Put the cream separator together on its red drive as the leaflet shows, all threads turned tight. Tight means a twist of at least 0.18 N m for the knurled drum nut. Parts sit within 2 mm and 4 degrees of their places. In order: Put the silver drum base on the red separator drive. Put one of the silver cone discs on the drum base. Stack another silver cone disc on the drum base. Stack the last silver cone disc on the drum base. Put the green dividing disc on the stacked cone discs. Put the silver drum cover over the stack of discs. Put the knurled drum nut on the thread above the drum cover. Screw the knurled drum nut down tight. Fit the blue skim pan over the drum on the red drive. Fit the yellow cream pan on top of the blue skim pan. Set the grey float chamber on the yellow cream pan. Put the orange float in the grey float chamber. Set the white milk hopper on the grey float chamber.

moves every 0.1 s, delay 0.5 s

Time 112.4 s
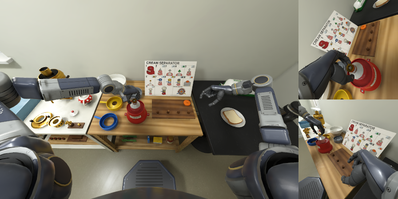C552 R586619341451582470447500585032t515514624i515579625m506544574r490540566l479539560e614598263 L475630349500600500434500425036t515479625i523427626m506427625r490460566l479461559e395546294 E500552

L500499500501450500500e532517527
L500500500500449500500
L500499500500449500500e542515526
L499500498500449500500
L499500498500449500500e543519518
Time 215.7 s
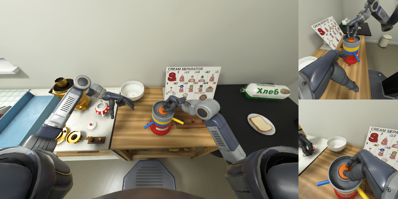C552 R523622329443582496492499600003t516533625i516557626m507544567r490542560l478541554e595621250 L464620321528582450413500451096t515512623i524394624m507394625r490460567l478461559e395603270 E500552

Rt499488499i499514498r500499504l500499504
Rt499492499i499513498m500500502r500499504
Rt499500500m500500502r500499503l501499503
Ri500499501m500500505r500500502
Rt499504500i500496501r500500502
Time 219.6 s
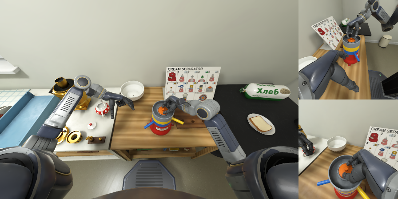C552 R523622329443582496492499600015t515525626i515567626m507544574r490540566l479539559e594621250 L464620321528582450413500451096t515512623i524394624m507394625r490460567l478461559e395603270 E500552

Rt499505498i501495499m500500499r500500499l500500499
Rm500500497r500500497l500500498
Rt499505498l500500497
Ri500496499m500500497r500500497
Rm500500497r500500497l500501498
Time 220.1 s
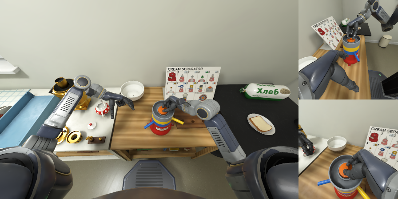C552 R523622329443582496492500600001t517537625i516563626m507544574r490540566l479539559e594621250 L464620321528582450413500451096t515512623i524394624m507394625r490460567l478461559e395603270 E500552

hold
hold
R501500498
R502500497
R503500496
R503500496
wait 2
R500500498
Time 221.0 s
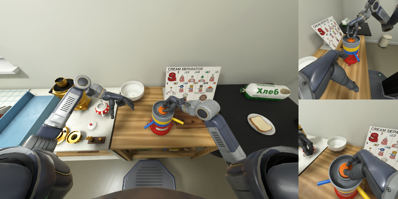C552 R523622328443582496493499600001t516537624i516563625m507544569r490540561l478540556e594621249 L464620321528582450413500451096t515512623i524394624m507394625r490460567l478461559e395603270 E500552

hold
hold
R499500499
hold
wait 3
Rt500502500i500498500
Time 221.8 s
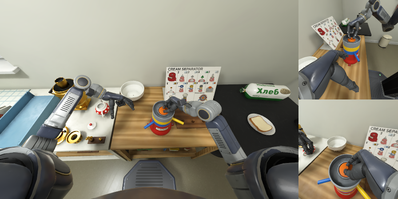C552 R524622327443582496493500600001t516538624i515563625m507544569r490540561l478540556e594621248 L464620321528582450413500451096t515512623i524394624m507394625r490460567l478461559e395603270 E500552

Rt501500500i500500501
Rt500498500i500502500
Rt500497500i500503500
Rt500496499i500505499
Rt500491500i500506500m500500502r500500501l500500501
Rt499491500i499507500r500500502l500500502
Ri499503500m500499503r500500503
Rm500499503l500500502
Rm500500502r500500502
Rm500500502r500500502
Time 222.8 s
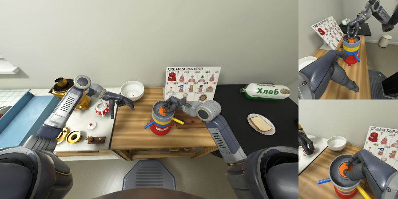C552 R523622327443582496492500600004t516535624i516565625m507544569r490540561l478540556e594621248 L464620321528582450413500451096t515512623i524394624m507394625r490460567l478461559e395603270 E500552

Rl501500501
hold
Rm499501501l500499501
Rl500499501
R500496499
R500488499
R500481499i500498500
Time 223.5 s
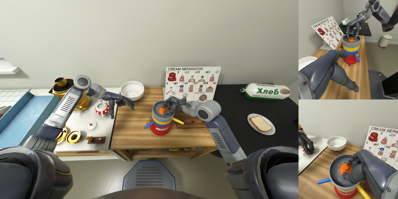C552 R523622327443582496492500600016t515526624i515570625m507543574r490540566l479540559e594621248 L464620321528582450413500451096t515512623i524394624m507394625r490460567l478461559e395603270 E500552

R500476499i500497500
R500477499
R500482499
R500488499
Ri500499500
hold
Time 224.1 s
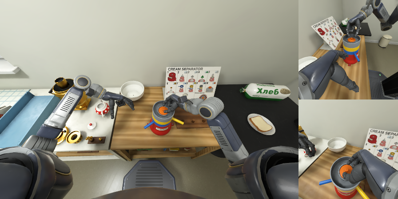C552 R523616327443582496493500600016t515526624i515570625m506544574r490540566l479539560e596620252 L464620321528582450413500451096t515512623i524394624m507394625r490460567l478461559e395603270 E500552

hold
Rt500499501i500501501m500500501
Rt500491502i500511502m500501510
Rt500478502i501521502m499512533
Rt500468499i505529499m498541547
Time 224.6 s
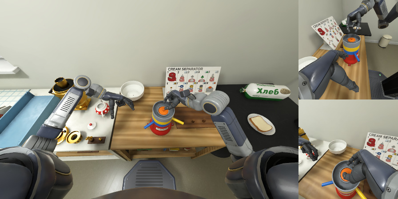C552 R523609327443582496492500600015t515526624i515568625m506544574r490540566l479539560e599616259 L464620321528582450413500451096t515512623i524394624m507394625r490460567l478461559e395603269 E500552

Rt500470497i505527497m499554540
Ri506518497m501547519
Ri505508498m502529503
Rm502514499
Rm501507500
R499494500t500508501i500492500m500488500 L500494500t500492501i500513501m500510500
R498484503t500511501i500489500m500487500 L500485501t500488501i500516501m500513500
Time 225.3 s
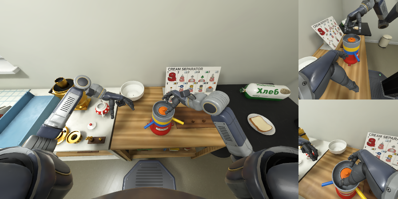C552 R523610327443582496492500600075t515496625i519597626m504576622r490540566l479539560e599616259 L464620321528582450413500451096t515512623i524394624m507394625r490460567l478461559e395603269 E500552

R495483509503496498500t500515501 L498484507503501501500t500487501i500515501m500513500
R491492515507490494500t500512500i500490499m500488500 L495491517508503503500t500490500i500512500m500513500e496486514
R487503523511485490500t500512500i500488500m500488500e506483526 L491501528514505504500i500513500m500513500e498486516
R484511530513483488500t500513500i500488500m500488500e502483527 L488510538519507505500t500498499i500512500m500512500e502489516
R482515534515481487500t500513500i500488500m500488500 L486515543522507506500t500496498i500505500m500512500e505492516
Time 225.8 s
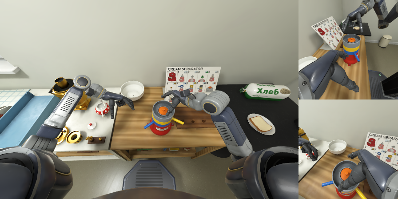C552 R523609328443582496493500600096t515489623i524602626m506604625r490540566l479539560e599616260 L464619321528582450413500451096t515511623i524397625m507395625r490460567l478461559e395603270 E500552

R481516535515481487500t500504500i500498500m500498500 L486517544522507506500t500489500i500505500m500505500e506495514
R481516534515481487500t501515498i500493499m500492498r500500498l500500498 L486517544522508506500t500488500m500505500e506496513
R482517534515481487500t500502500i500497500m500497500r499500500l501500500 L486518544522508506500t500498500i500501500m500500501e507497513
R482517534515481487500t500499500i500499500m500499500r500500501 L485518544523507506500t500492499i499506499m500507499r500500498l501500499e508499511
R482517534515480487500t500510498i500493499m500494499r500500499l500500499 L485518544523507506500t500498500i500501500m500502500r500500499l501500500e509500510
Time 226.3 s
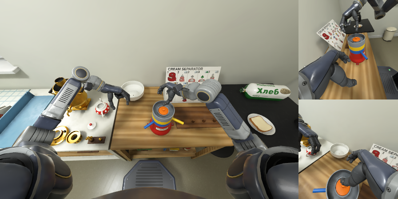C552 R517608340457591499468486594054t515512624i523581625m506581625r490540566l479539560e602605278 L459618337519593469409505459061t515496624i524422625m507419625r490460567l478461559e395596279 E500552

R482517534515480487500t500499500i500500501m500500501r500500501l500500501 L486518544523508506500t500495500e510501511
R482517534515481488500 L486518544523508506500t500494500i500501500m500501500e512503511
R482518534515481488500i500503501m500503501r500500501l500500501 L485519544522507507500t501482497i499508499m499507498r500500498l500499498e514503512
R482518534516480487500 L485519544522507506500t500499500i500499500m500499500r501500500l500500501e516502513
R483518533516480487500 L487518539520507505500l500500501e516503512
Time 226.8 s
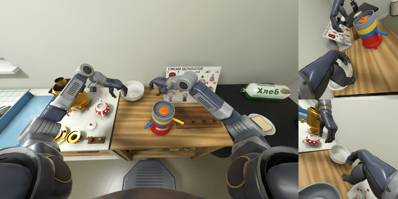C552 R507617360479597513432476570041t515519624i523575625m506575625r490540566l479539560e596596293 L451628363506600508403508475043t515485624i524427625m507426625r490460566l479461559e399594285 E500552

R483518533515481487500 L491517529516506505500r500500501e515504510
R485517530515481487500 L495516517511503503500e512504507
R488514524515481487500 L498516508
R490518520513484490500 L499512501
R491528518508490494500 L501504499
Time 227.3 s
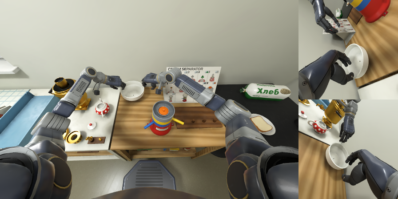C552 R498627380494594535407481533040t515520624i523574626m506574625r490540566l478539560e582589306 L442639389499589546400503492029t516474623i523430625m506429624r490460565l479461559e406596291 E500552

R494532512504496497500
R498527505502498499500 L501499499
R501518500
hold
hold
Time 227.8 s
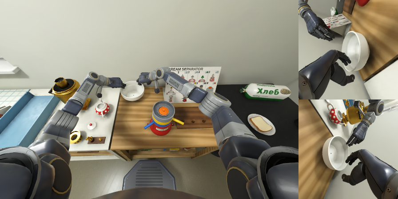C552 R490637396498583555400498499040t515519624i523574626m506574625r490540566l478539560e565589311 L440647396498582557400500496040t515481624i524426625m507426625r490460566l479461560e410597293 E500552

hold
R501499498
hold
hold
hold
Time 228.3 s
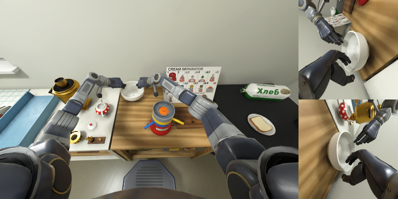C552 R489647398498582557400500496040t515519624i523574626m506574625r490540566l478539560e560592310 L440647397498582557400500496040t515481624i524426625m507426625r490460566l479461560e410597293 E500552

hold
R501498498 L501498498
hold
L501498498
hold
L501499499
R501500498 L501501499
R501507498 L501508499501501500500
R501516499 L501516499
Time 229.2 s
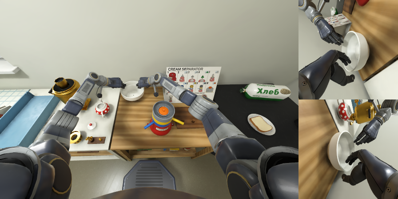C552 R489647398498582557400500496040t515519624i523574626m506574625r490540566l478539560e560592310 L440646396498582557400500496040t515481624i524426625m507426625r490460566l479461560e410597293 E500552

R500519499500501500500 L502519499
R500516498 L501517499
R501509498 L501510498
L501502498
hold
hold
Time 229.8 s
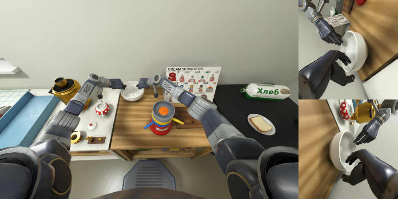C552 R489650398498582557400500496040t515519624i523574626m506574625r490540566l478539560e558593310 L440650397498582558400500497040t515481624i524426625m507426625r490460566l479461560e412599293 E500552

Rt500504500i500495500m500496500 Lt500496500i500504500m500504500
Rt500505500i500494500m500495500 Lt500495500i500505500
Ri500494500m500495500 Lt500495500m500504500
Rt500504500i500494499m500495500 Lt500496500i500505500m500504500
Rt500503500i500494499m500495500 Lt500496500i500505500m500504500
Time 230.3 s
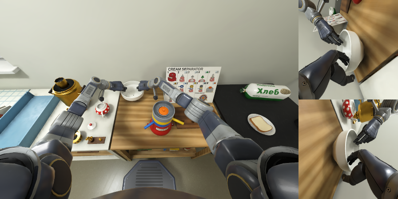C552 R489655398498582557400500497040t515519624i523574626m506574625r490540566l478539560e556595309 L440655397498582558400500497040t515481624i524426625m507426625r490460566l479461560e414600294 E500552

Rt500503500i500494500m500495500 Lm500504500
Rt500503500m500495500 Lt500496500i500505500m500504500
Rt500504500i500496500m500495500 Lt500496500i500505500m500504500
Ri500495500m500495500 Lt500496500i500505500m500504500
Rt500504500i500495500m500495500 Lt500496500i500505500m500504500
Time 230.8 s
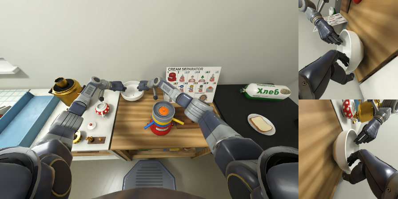C552 R489655398498582557400500497027t515525624i523566625m506568625r490540566l478539560e556595309 L440655397498582557400500497028t515475624i524432625m506431625r490460566l479461560e414600294 E500552

Rt500504500i500495500m500495500 Lt500496500i500505500m500504500
Rt500504500i500494500m500495500 Lt500496500i500505500m500504500
Rt499504500i500494500m500495500 Lt500496500i500505500m500505500
Rt499504500m500495500 Lt499496500i500505500m500505500
Rt500504500i500500499m500495500 Lt499496500i500501500m500505500
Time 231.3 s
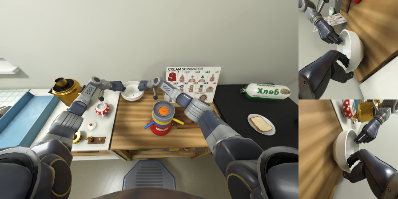C552 R489655398498582557400500497015t515529624i524559625m506560625r490540566l478539560e556595309 L440655397498582557400500497016t515470624i524439625m506437625r490460566l479461560e414600294 E500552

Rt500504500m500499499 Lt500496500m500505500
Rt500504500m500500499 Lt500496500m499500500
Lt500495500m500499499
Rt501507498i499495499m500493498r500500499l500500499 Lt500497499i499503499m500503499
Rt502514494i498491497m499489495r500500497l501500497 Lt501490496i498508497m500509497r500500498l500500498
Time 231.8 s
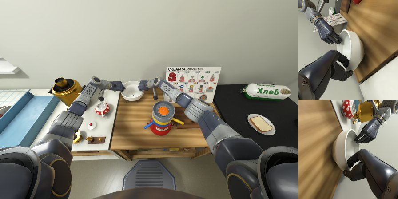C552 R489655398498582557400500497002t515536624i524553626m506553626r490540566l478539560e556595309 L440655397498582558400500497003t515463624i524445626m507444625r490460566l479461560e414600294 E500552

Rt502520491i497488495m499486493 Lt502483493i497512496m499513495r500500497
R501497499t502520491r500500497 L501498499t502484493i498510496m499511495l501500497
R502490499i497489496r500500497l501501497 L501490499t502482492i498510496m499511494r500500497l501499497
R502480498 L500480498t503479491i498511495r500500497
R501470498r500500497e512487506 L500470498i498510496m498511494l501500498
R502464498r500500497l500500498e513483508 L500463498r500500497l500500498
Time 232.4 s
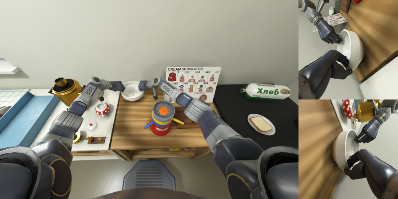C552 R489655398498582557400500497000t515539624i524553625m507553626r490540565l478539559e556595309 L440655397498582558400500497000t515460624i524445626m507445626r490460566l479461560e414600294 E500552

R502458498 L500458499l500500498
R502455498m496487494r500501497l500500498 L501455498e488482504
R502454498 L501453498r500499498l500499498e488480504
R503453497 L502453496e490481504
R505454494r499501499l500501499 L504454493e491483503
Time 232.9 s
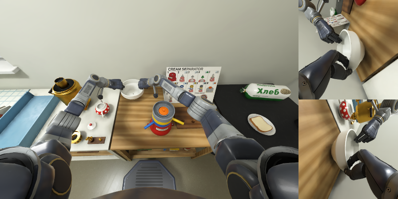C552 R489646398498582557400500497000t516539624i523552625m509552625r490540560l479540555e562590311 L440646396498582558400500497000t515459624i524447625m507447625r490460561l479460555e410597293 E500552

R508455490 L507455491r500499498l500499498e491483502
R512458486 L511457486
R515460482m499488493r500501499l500501499 L514460481
R519465477 L518465476t502480491r499498499
R522470473e530490491 L521469473
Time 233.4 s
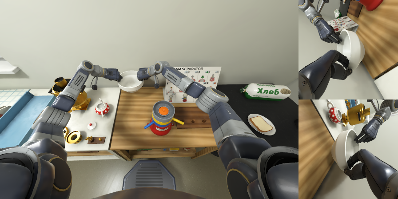C552 R490622397498582557400500497000t515539624i523552625m506552626r491541557l479540552e569579314 L441622396498582558400500497000t515459624i524447625m506446625r490459558l478459552e403588293 E500552

R525476469e532493488 L524476469
R528482467e533495485 L526483466
R529488465 L527489465
R529493465 L528493464
R530496464 L528497463e496502494
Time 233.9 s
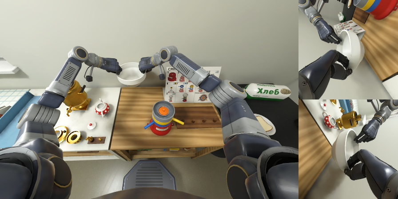C552 R497601388498582557400500497000t514539624i523551625m503552626r490542556l478542551e582572312 L448601386498582558400500497000t515459624i524447625m506446625r490458556l478458551e398583291 E500552

R529498464 L528499463
R529499464e529508471 L528499464
R529500464e527507469 L528500464
R529500464e525508467 L528500463
R530500464e523509465 L528500463
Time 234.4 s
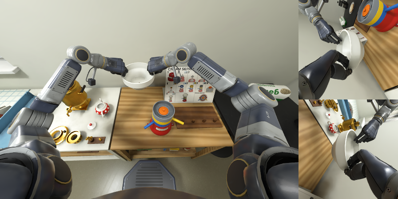C552 R511594371498582558400500497000t514539624i523551625m503552626r490542556l478542551e600573301 L462594369498581558400500497000t515459624i524446625m506446625r490457556l478458551e394584287 E500552

R530499464e522509462 L528500463
R529499464 L528500463i497511495
R528499465 L527500464
R528500466 L526501465
R525501470 L523502469
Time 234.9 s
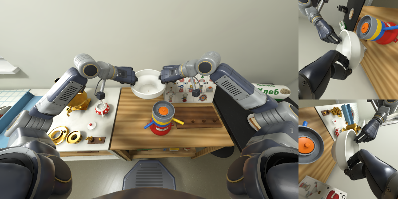C552 R525594353498582558400500497000t514539624i523551625m503552626r490542556l478542551e612576287 L476594352498581558400500497000t515459624i524446625m506446625r490457556l478458551e394585286 E500552

R520502475t502521491r500501500e505509466 L519504475
R512507485e502508476 L511508484
R505510493 L504511492
R501507498 L500508497
R500502500 L499503499500500501500
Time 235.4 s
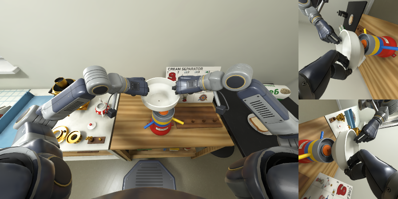C552 R540594335498582557400500497000t514539624i523551625m503552626r490542556l478542551e622582266 L491594333498581558400500497000t515459624i524446625m506446625r490457556l478458551e398585292 E500552

hold
hold
L499500499
R499500501 L498502500
R499502502t502520492i498490495m502487493 L497504501
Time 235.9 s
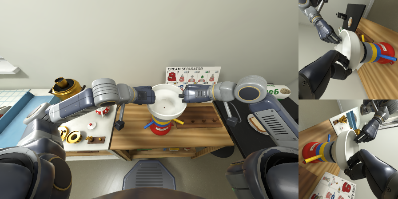C552 R546597327498582557400500497000t514539624i523551625m503552626r490543556l478542551e622587254 L497598326498582558400500497000t515459624i524446625m506446625r490457556l478458551e402586294 E500552

R499504503 L497504501
R499504502 L498505501
R500504501 L498505500
R500504501 L498505500
R500504500 L499505499
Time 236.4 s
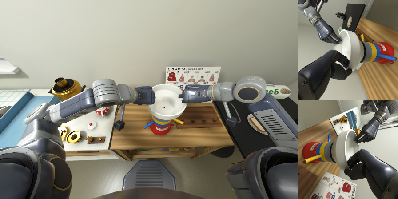C552 R546598328498582557400500497000t513539624i523551625m503552626r490543556l478542551e622587254 L497599326498582558400500497000t515459624i524446625m506446625r490457556l478458551e402587294 E500552

R500504500 L499505499
L499504499
Le498498499
R500500500
hold
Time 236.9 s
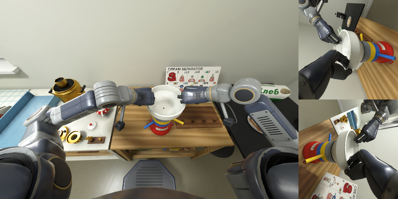C552 R545601328498582557400500496000t513538624i522551625m502552626r490543556l478542551e622589254 L497601327498581558400500497000t515459624i524446625m506446625r490457556l478458551e402589293 E500552

hold
R501500501t501521491m503486492
hold
L499502499
R500500500i498489495m501488493
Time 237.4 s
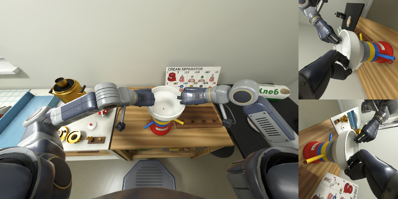C552 R545602328498582557400500497000t513538624i522551625m502552626r490543556l478542551e621590253 L497602327498581558400500497000t515459624i524447625m506446625r490457556l478458551e401589292 E500552

hold
L498502500
hold
L500500499500500500500
hold
L499500499
L499500499
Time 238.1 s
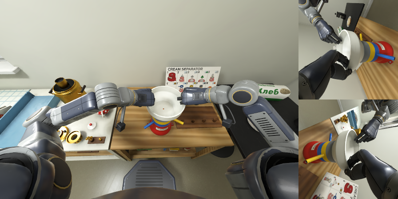C552 R546602328498582557400500497000t513539624i523551625m505552625r490543556l478542551e621590253 L497602327498581558400500497000t514459623i524447625m506446625r490457556l478458551e401589292 E500552

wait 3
Rt502520492m500489494
Lt503482492
Rt500510497i499495498m500495498 Lt501491497i498505498m500505498
Rt499500500i500501500m499500500 Lt500501500i500499500m500499500
Rt499498500i500502500m499502500 Lt500501500i500498500m500498500
Rt500497500i500503500m499503500 Lt500503500i501497500m500497500
Rt500496500i500503500m500503500 L500500499t500503500i500497500m500497500
Rt501492500i501510500m500511500r500499502l500499502 Lt500509500i500491500m500491500r500502502l500501502
Rt501484500i500517500m501518499r500499504l500499503 Lt500517501i500484500m500483500r500501504l500501503
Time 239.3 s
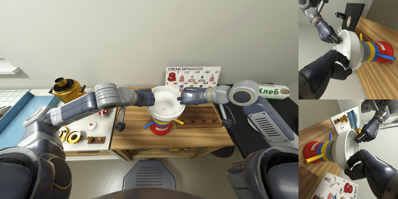C552 R546602328498582557400500497000t514538624i523552625m505552626r490543556l478542551e621590253 L497602326498581558400500497000t514460624i524446625m507446625r490457556l478458551e401589292 E500552

Ri500517500m501517499l501497504 Lt501516501i500484500m500484500r500502507l501502506
Rt501490500i500512500m501511500r500499506l501499505 Lr500501506l501501504
Rl500500503 Lr500501503
Rr500499505l500500503 Lt500502500r500500502l500500502
Rr500499503 Lr500500502
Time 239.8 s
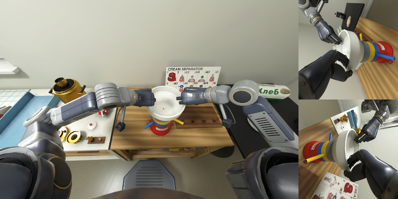C552 R546602329498582557400500497019t514529624i524562625m505563626r490542558l478541552e621590253 L497602326498581558400500497018t514469624i524436625m507436625r490458557l478459552e401589292 E500552

Rr500500502l501499503
Rr500500501l500500502 Lr500500502l500500502
Rl500500501
Ll501500501
hold
L499499499l501501501
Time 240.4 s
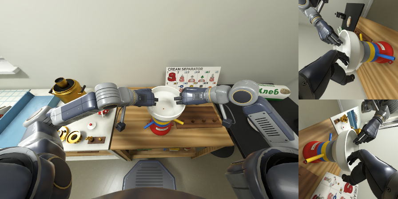C552 R546602329498582557400500497040t515519624i524574625m506574625r490540566l479539559e621590253 L497602326498581558400500497040t515480625i524426625m507425625r490459564l478460558e401589292 E500552

R499492499 L499493499
R499481499 L498483500
R503472497500501500500 L495474498500499500500
R509467495500503500500 L491468495499496500500
R518473491500508500500e508483489 L482474489500492500500
R529486487500514500500e506493471 L472486485500487500500
R534495484500517500500e502502461 L466494482500484500500
R534497483500516500500e499505461 L465497482500483501500
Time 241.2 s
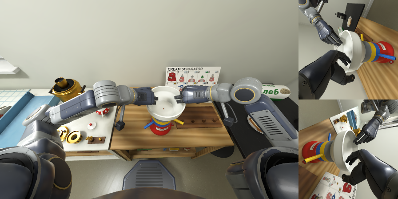C552 R546597328498582557400500497040t515519624i524574625m506574626r490540566l478539559e623586256 L496597327498581558400500496040t515480625i524426625m507425625r490459566l479461560e401585295 E500552

R529498486500513500500e497504468 L470498485500486501500
R521499491500510500500 L478499490500490500500
R512499495500506500500 L487500494500494500500
hold
L499500499500499501500
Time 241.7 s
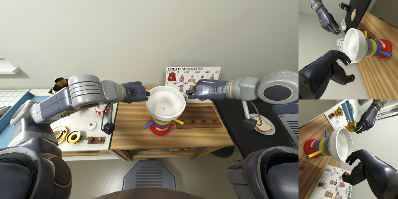C552 R558588324509582557401500516040t515519624i524574625m506574626r490540566l478539559e625583245 L485588321488582556402500479040t515480625i524426625m507425625r490459566l479461560e397580293 E500552

hold
R500500499
hold
hold
L499500498
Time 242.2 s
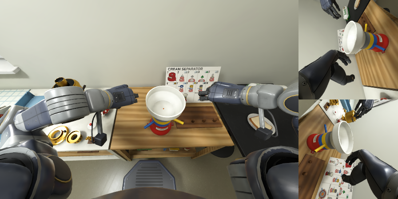C552 R568587320517582555405499531040t515519624i524574625m506574626r490540566l478539559e624584234 L475588316479582554407500463040t515480625i524426625m507425625r490459566l479461560e392579288 E500552

hold
L499500499
hold
hold
hold
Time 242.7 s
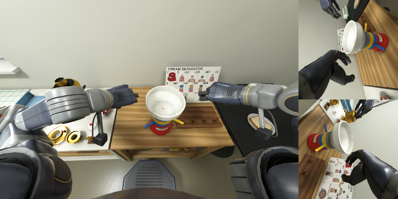C552 R568587320517582555405500531040t515519624i524574625m506574626r490540566l478539559e624584234 L475588316478581554407499463040t515480625i524426625m507425625r490459566l479461560e393578289 E500552

hold
hold
hold
hold
hold
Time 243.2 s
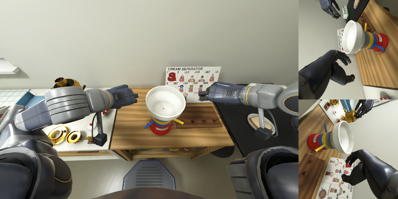C552 R568587320517582555405499531040t515519624i524574625m506574626r490540566l478539559e624584234 L474588316478581554407499463040t515480625i524426625m507425625r490459566l479461560e392579288 E500552

done
